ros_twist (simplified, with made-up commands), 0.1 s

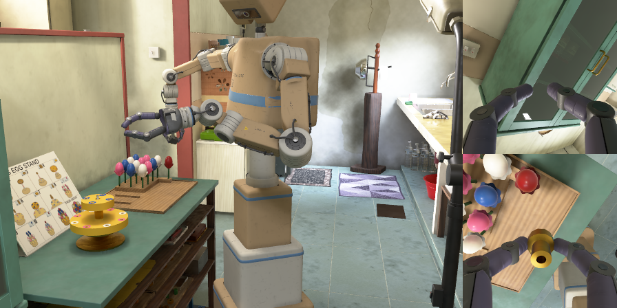R 236 -605 239, -2 3 -100, -99 12 2, 25, tips 0 -20 146, 0 21 146. L 517 327 467, 99 4 -14, -10 85 -52, 16, tips 0 16 146, 0 -16 147. Base. Camera 615 1628 691, -28 -93 -23, -96 29 -1

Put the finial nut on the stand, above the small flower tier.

right_twist: {linear: {x: 0.012, y: 0.007, z: -0.020}, angular: {x: -0.07, y: -0.03, z: 1.09}}
right_gripper: {position: 0.010}
right_thumb: {thumb_x: 0.000, thumb_y: 0.000, thumb_z: 0.000}
right_index: {index_x: 0.000, index_y: 0.000, index_z: 0.000}
left_twist: {linear: {x: 0.000, y: 0.000, z: 0.000}, angular: {x: 0.00, y: 0.00, z: 0.00}}
left_gripper: {position: 0.016}
left_thumb: {thumb_x: 0.000, thumb_y: 0.000, thumb_z: 0.000}
left_index: {index_x: 0.000, index_y: 0.000, index_z: 0.000}
cmd_vel: {linear: {x: 0.000, y: 0.000}, angular: {z: 0.00}}
